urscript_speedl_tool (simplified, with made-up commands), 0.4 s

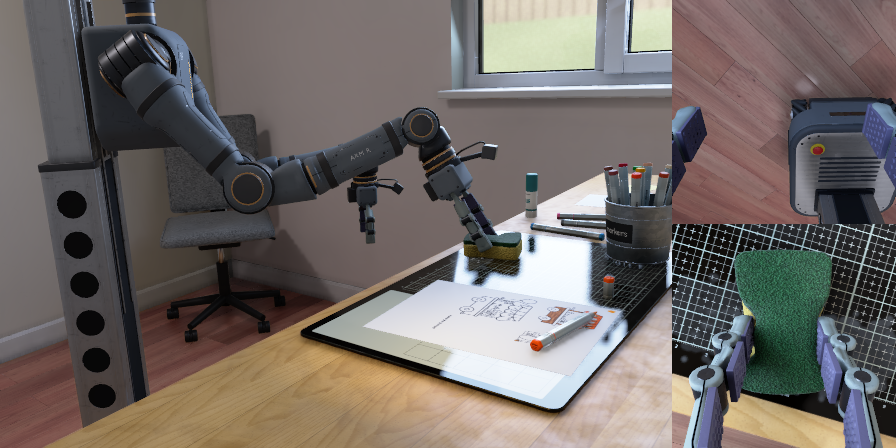R 250 320 1118, 46 86 -21, -42 1 -91, 44. L 58 459 1658, 0 100 0, 9 0 -100, 106. Camera 1109, -1 24 97, 100 6 0

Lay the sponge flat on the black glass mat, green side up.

right: speedl(in_tool([-0.025, 0.103, -0.014, 0.00, 0.00, 0.00]), a=5)
right: rq_move(153)
left: speedl(in_tool([0.000, 0.000, 0.000, 0.00, 0.00, 0.00]), a=5)
left: rq_move(0)
